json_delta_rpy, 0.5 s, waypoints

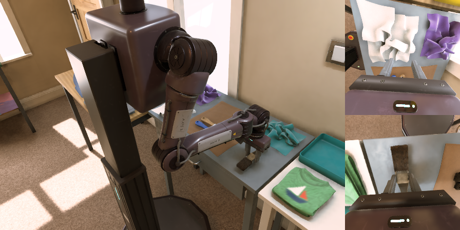R 331 -266 838, 0 0 -100, -3 100 0, 35. L 362 209 898, 21 0 -98, 98 -1 21, 50. Base. Camera -316 -679 1613, 45 67 -59, 78 -62 -10

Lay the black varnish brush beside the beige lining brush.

{"right": {"position": {"x": 14.7, "y": 91.7, "z": 12.7}, "rotation": {"roll": -0.1, "pitch": 0.0, "yaw": 34.0}, "grip": 0.28}, "left": {"position": {"x": -0.2, "y": 0.0, "z": 0.0}}}
